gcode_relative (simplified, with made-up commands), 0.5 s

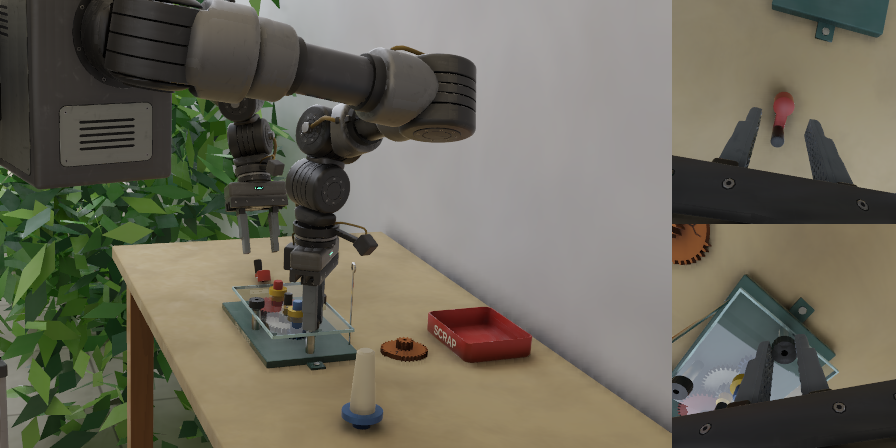R 407 -102 67, 1 0 -100, -75 -66 0, 23. L 535 272 64, -11 -42 -90, -97 25 0, 44. Base. Camera -436 -1348 627, 56 79 -26, 82 -56 5

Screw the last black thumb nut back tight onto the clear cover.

T1 G91 G1 X0.1 Y0.0 Z-0.2 A0.0 B0.1 C-63.7 S0.0
